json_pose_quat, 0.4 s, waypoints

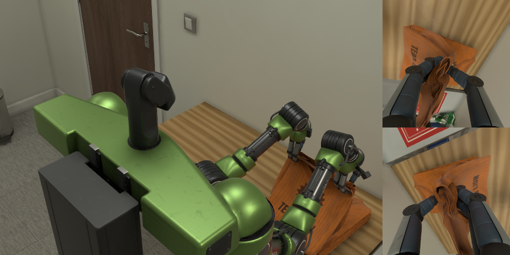R 750 -135 1051, 10 -2 -100, -97 22 -10, 2, tips 0 -11 145, 12 8 148, -12 9 148. L 762 78 1060, 10 2 -100, 97 21 10, 2, tips 0 1 145, 12 -14 151, -12 -21 145. Base. Camera -413 -627 2109, 55 60 -58, 73 -68 0
{"right": {"position": [0.750, -0.135, 1.051], "rotation": [0.031, -0.623, 0.781, -0.039], "gripper": 0.002, "thumb": [0.000, -0.011, 0.145], "index": [0.012, 0.008, 0.148], "middle": [-0.012, 0.009, 0.148]}, "left": {"position": [0.762, 0.078, 1.060], "rotation": [0.031, 0.626, 0.778, 0.038], "gripper": 0.002, "thumb": [0.000, 0.001, 0.145], "index": [0.012, -0.014, 0.151], "middle": [-0.012, -0.021, 0.145]}, "base": [0.000, 0.000, 0.000]}

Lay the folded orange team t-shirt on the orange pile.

{"right": {"position": [0.787, -0.137, 1.020], "rotation": [-0.012, -0.623, 0.782, 0.014], "gripper": 0.000, "thumb": [0.000, 0.010, 0.135], "index": [0.012, -0.011, 0.139], "middle": [-0.012, -0.008, 0.139]}, "left": {"position": [0.799, 0.076, 1.028], "rotation": [-0.009, 0.627, 0.779, -0.012], "gripper": 0.000, "thumb": [0.000, -0.016, 0.135], "index": [0.012, 0.015, 0.138], "middle": [-0.012, -0.016, 0.143]}}
